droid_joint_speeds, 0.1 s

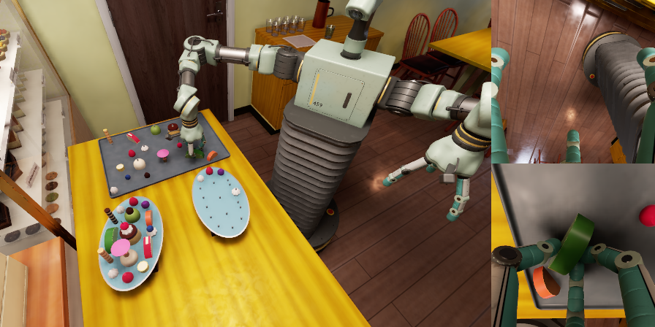R joints 96 76 -110 112 -121 90 -19, 394 -430 31, 0 0 -100, -87 -48 0, 15, tips 0 -23 146, 8 9 142, -7 9 142. L joints 130 59 -101 112 -109 130 -62, 392 311 311, 0 0 -100, 35 -94 0, 142, tips 0 82 147, 71 -41 147, -71 -41 147. Torso joints 335. Base. Camera 925 107 766, -59 -32 -74, -51 86 4

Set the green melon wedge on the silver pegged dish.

[0.27, -0.13, 0.16, 0.00, 0.05, 0.48, 0.19, 1.00, 0.000, 0.000, 0.000, 0.000, 0.000, 0.000, 0.000, 0.000, 0.000, 0.00, 0.00, 0.00, 0.00, 0.00, 0.00, 0.00, 0.00, 0.000, 0.000, 0.000, 0.000, 0.000, 0.000, 0.000, 0.000, 0.000, 0.000, 0.000, 0.000, 0.00]
